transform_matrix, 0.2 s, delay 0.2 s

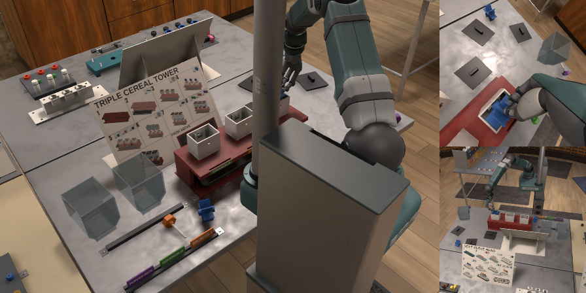R 386 495 1014, -58 6 -81, 81 -4 -59, 0, tips 16 39 124, 21 53 126, 4 53 126. Base. Camera -562 -256 1811, 50 56 -66, 73 -69 -4
matrix: 0.068 0.808 -0.585 0.386 0.997 -0.039 0.062 0.495 0.027 -0.587 -0.809 1.014; gripper: 0.000; thumb: 0.016 0.039 0.124; index: 0.021 0.053 0.126; middle: 0.004 0.053 0.126
base: 0.000 0.000 0.000

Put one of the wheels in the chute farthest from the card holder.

matrix: 0.068 0.778 -0.624 0.386 0.997 -0.080 0.009 0.499 -0.043 -0.623 -0.781 1.002; thumb: 0.017 0.047 0.122; index: 0.020 0.047 0.123; middle: 0.004 0.050 0.124
